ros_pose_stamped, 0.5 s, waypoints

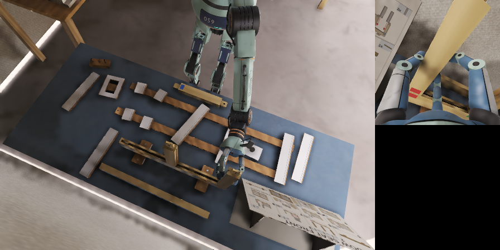R 801 310 183, 100 8 0, 8 -100 0, 51, tips 0 -37 154, 28 15 147, -28 15 147. Base. Camera 1004 220 1026, -36 -12 -92, -39 92 3
pose: {position: {x: 0.8010, y: 0.3102, z: 0.1834}, orientation: {x: -0.706, y: -0.027, z: -0.707, w: 0.027}}
gripper: {position: 0.0510}
thumb: {thumb_x: 0.0000, thumb_y: -0.0366, thumb_z: 0.1542}
index: {index_x: 0.0278, index_y: 0.0155, index_z: 0.1465}
middle: {middle_x: -0.0282, middle_y: 0.0154, middle_z: 0.1465}
base: {forward: 0.0000, left: 0.0000, turn_left: 0.000}

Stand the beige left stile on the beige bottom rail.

pose: {position: {x: 0.7997, y: 0.3105, z: 0.1847}, orientation: {x: -0.706, y: -0.027, z: -0.707, w: 0.027}}
gripper: {position: 0.0362}
thumb: {thumb_x: 0.0000, thumb_y: -0.0212, thumb_z: 0.1514}
index: {index_x: 0.0270, index_y: 0.0065, index_z: 0.1451}
middle: {middle_x: -0.0260, middle_y: 0.0058, middle_z: 0.1446}
base: {forward: 0.0003, left: 0.0000, turn_left: 0.000}
